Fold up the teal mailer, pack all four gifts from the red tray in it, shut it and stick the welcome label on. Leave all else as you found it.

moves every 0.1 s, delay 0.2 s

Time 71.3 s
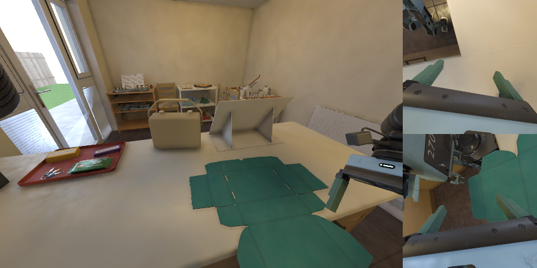C529 R581569281450573454488547587110e636536235 L368548240499600500402499518110e422504294 E510529

R544524508485524502494
R538525509485525502500
R533528509485525501481
R526532509485526501500
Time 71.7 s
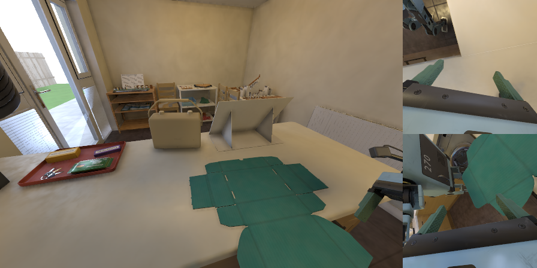C529 R600578285431561461517566573104e639543229 L368549240499600500402499518110e422504294 E510529

R520536509484527501487
R514538509484527501500
R509540509484526501487e501510495
R507542509484527502500
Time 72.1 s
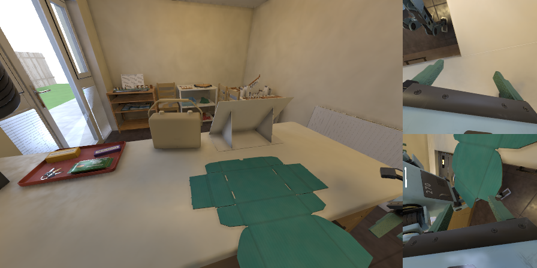C529 R609593289417552478539581544078e640549227 L368549240499600500402499518110e422504294 E510529

R507543509484527502500
R506532507488520501500
R503514503495510500500
R500502501
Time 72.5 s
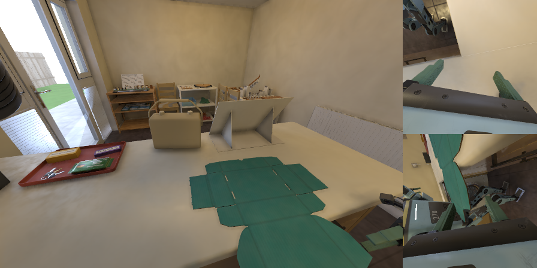C529 R612610292411546498546588509065e641554226 L368549240499600500402499518110e422505294 E510529

R499500500
hold
hold
R491499498
R482498495
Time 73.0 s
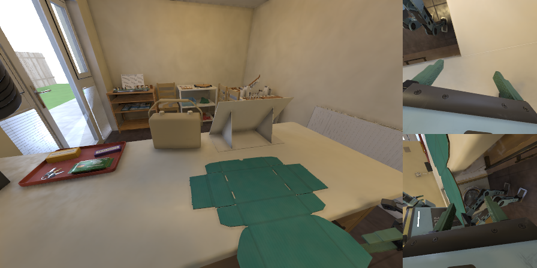C529 R612611292411547500546588507065e641554225 L368549240499600500402499518110e422504294 E510529

R478497494
R479497494
R479498494
R480498495500500500474
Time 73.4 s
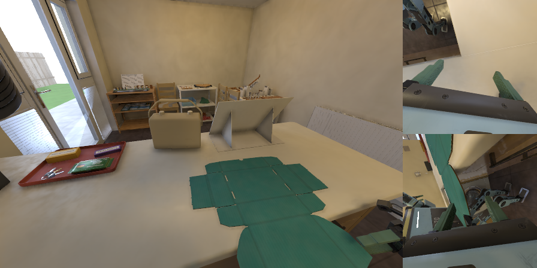C529 R605610291412547500547588508065e642554221 L368549240499600500402499518110e422504294 E510529

R487495497
R496493499500500500460
R500492500500500500468
R501493500
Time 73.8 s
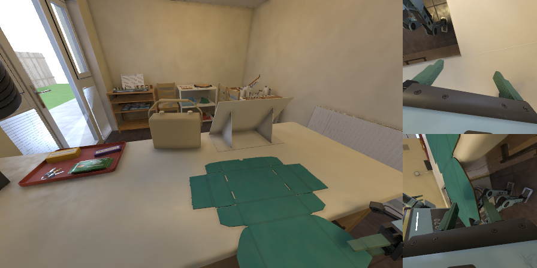C529 R598609289412547500547588508038e643553218 L368549240499600500402499518110e422504294 E510529

R500496500
hold
R500500500
R500500500500500500493
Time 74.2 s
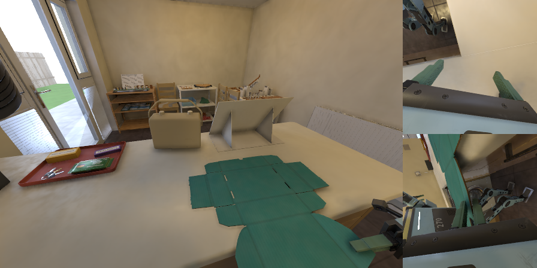C529 R598606289412547500547588508013e643553218 L368549240499600500402499518110e422504294 E510529

R500500500500500500493
hold
hold
R500501500500500500495
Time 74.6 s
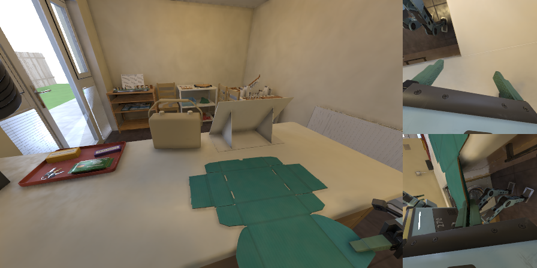C529 R598606289411546500546588508004e643553218 L368549240499600500402499518110e422504294 E510529

hold
hold
hold
R509499492499505498500
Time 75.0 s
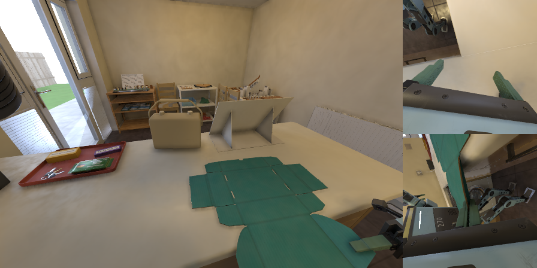C529 R598606289411545500545589508002e643553218 L368549240499600500402499518110e422505294 E510529

R518496483499510497500
R522494480500512496500
R521493481500511497500
R520493483500511497500
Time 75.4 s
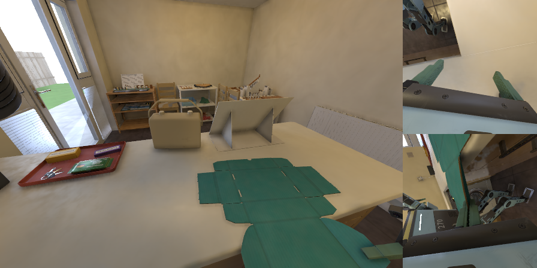C529 R604605283413548510549587502002e644552206 L368549240499600500402499518110e422505294 E510529

R519494485500512497500
R518495486500512498500e495504466
R518495487500512498500e494505468
R517497490499512497500e494504472
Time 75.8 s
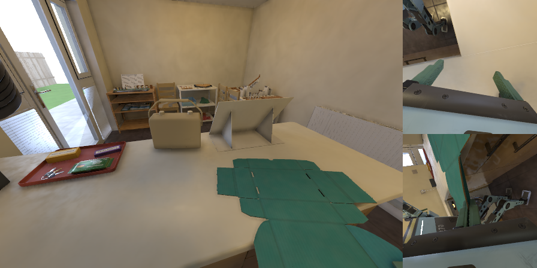C529 R613602276418551525552585493002e643552190 L368549240499600500402499518110e422504294 E510529

R517498493499512497500e493504475
R516500495499513498500e494504478
R515500497499513498500
R514500499499513497500
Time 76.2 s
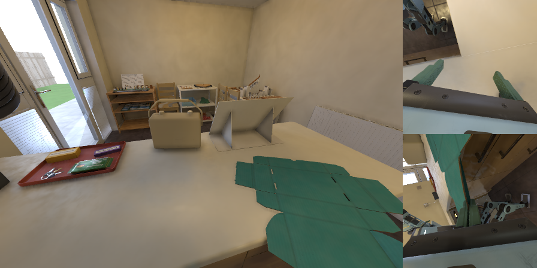C529 R620601273425554539552584483002e640554179 L368549240499600500402499518110e422504294 E510529

R514499502499513497500
R513500505499513497500
R513500508499513498500
R512500511499513498500
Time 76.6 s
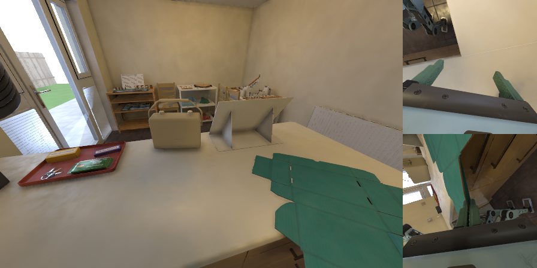C529 R626601273437557552550582472002e638554173 L368549240499600500402499518110e422504294 E510529

R512500513499513498500
R512499516499513498500
R511500519499513499500
R510500523500512499500
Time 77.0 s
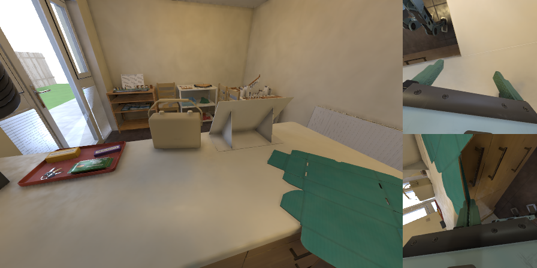C529 R631600279449559562545580461002e638554172 L368549240499600500402499518110e422504294 E510529

R510500526500513500500
R510500529500513500500
R510501531500512500500
R509500535500512499500
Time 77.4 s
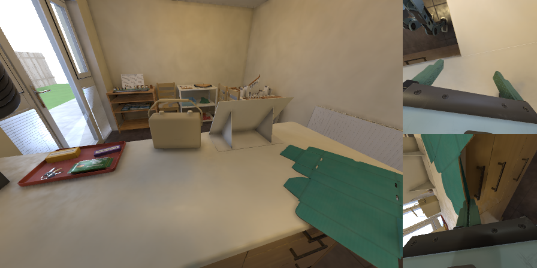C529 R635600290462559571537580453002e640552177 L368549240499600500402499518110e422504294 E510529

R509500538500512499500
R508500541500512500500
R508501543500512500500
R507500546499511500500
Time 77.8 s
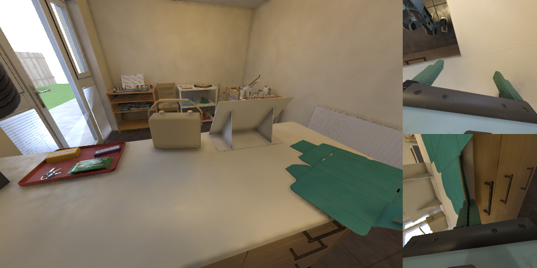C529 R639600306476559577528580447002e643551190 L368549240499600500402499518110e422504294 E510529

R506500549499511500500
R505500552500511500500e500500548
R505500550500510499500e497497548
R503499533500506499500e497496532
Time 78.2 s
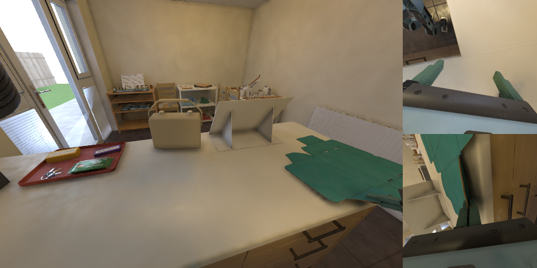C529 R642601327489560580518580443002e644552208 L368549240499600500402499518110e422504294 E510529

hold
R501500499500501500500
R501499498
hold
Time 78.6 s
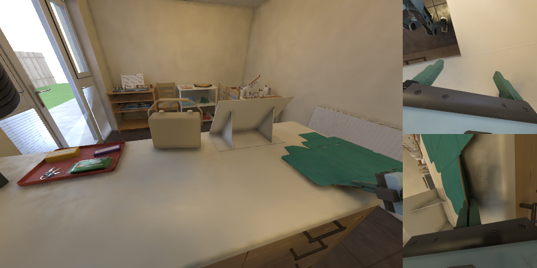C529 R643600335494559580515580442002e643551216 L368548240499600500402499518110e422504294 E510529

R500501500499500500513
R500502500
R501502500500500500525
R501503500
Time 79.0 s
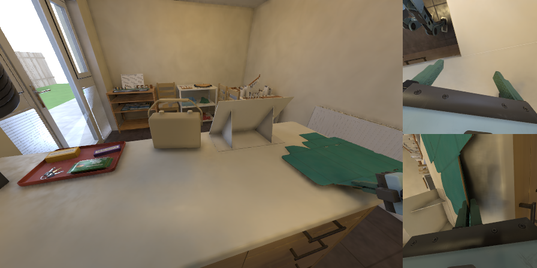C529 R643600335494560580515580442015e643551216 L368548240499600500402499518110e422504294 E510529

R501503498
R503502487
R506500475
R506498471
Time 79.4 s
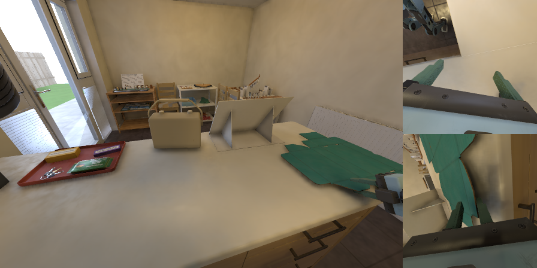C529 R644601333494559580515580442030e643551214 L368548240499600500402499518110e422504294 E510529

R504495473500499499500
R501488481500494494500
R499481489501489489500
R496477494501487487500
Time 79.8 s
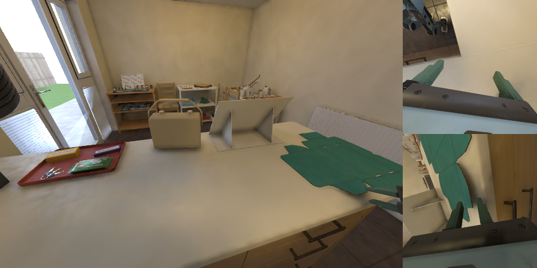C529 R646599322494560580520579443030e644551203 L368548240499600500402499518110e422504294 E510529

R495475495501487486500
R494474496501487486500
R493475496501486486500
R490477497501486486500
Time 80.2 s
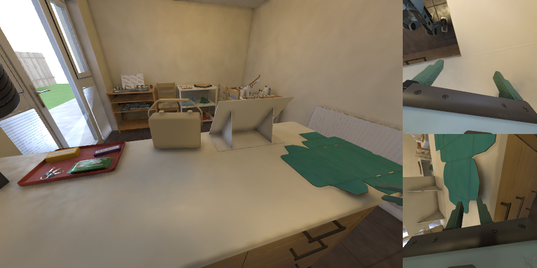C529 R644588320491560579546573450030e644550199 L368548240499600500402499518110e422504294 E510529

R487480497501486486504
R481483497502483482500
R474488497502479478503
R466494497502476475500
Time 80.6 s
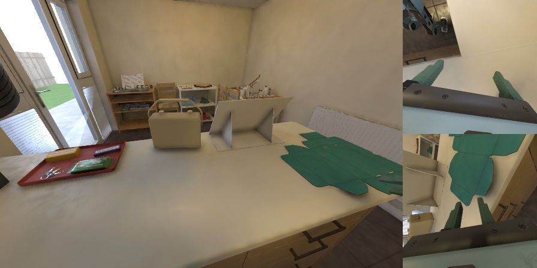C529 R638580318487561578572560465034e644549198 L368548240499600500402499518110e422504294 E510529

R460498498502475474504
R458500498502474473500
R457501498502474474504
R457501497502475474500
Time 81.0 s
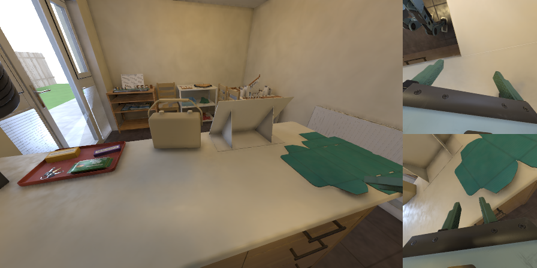C529 R622578317484565574596527498041e644549201 L368548240499600500402499518110e422504294 E510529

R458500497502475474504e501495516
R458501498502475473500e500493519
R458501498502475474504e499492523
R457501497502474474500e497492526
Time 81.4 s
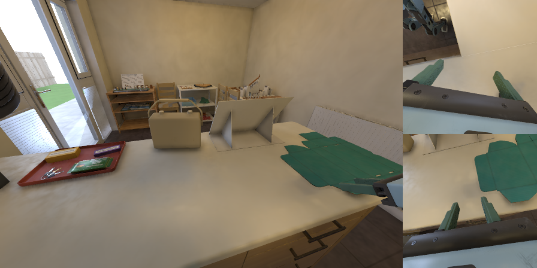C529 R604578316484570570593487534049e644547208 L368549240499600500402499518110e422504294 E510529

R458500497502474474504
R459501498502475474500
R459501498502475474504
R458500498502474473500
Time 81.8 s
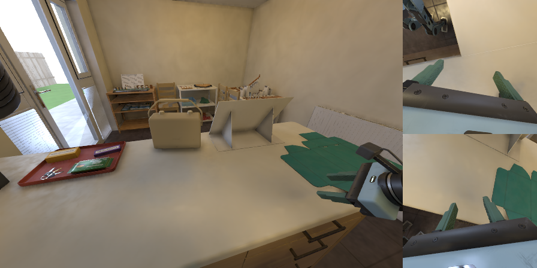C529 R586579315487574566562454564057e642544220 L368549240499600500402499518110e422504294 E510529

R458500498502474473504e486485540
R459500498502475474500e482481539
R462500498502477476500
R476500498501485485500
